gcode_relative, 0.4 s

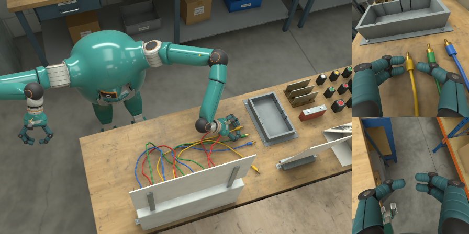R 396 -369 1098, 49 -30 -82, -27 -95 18, 18, tips 0 -18 129, 12 17 131, -12 17 130. L 510 520 911, 2 82 -57, 98 -14 -16, 22, tips 0 20 129, 12 -19 130, -12 -19 130. Base. Camera 1156 -19 2390, -47 16 -87, 31 95 0

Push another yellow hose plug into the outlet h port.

T1 G91 G1 X0.0 Y0.0 Z0.0 A0.0 B0.0 C0.0 S18.8
T2 G91 G1 X0.9 Y0.2 Z1.8 A0.0 B0.0 C0.0 S11.2
T2 M100 (thumb) 0.0 -6.1 -0.3
T2 M100 (index) 0.0 4.8 0.1
T2 M100 (middle) 0.0 5.2 0.1
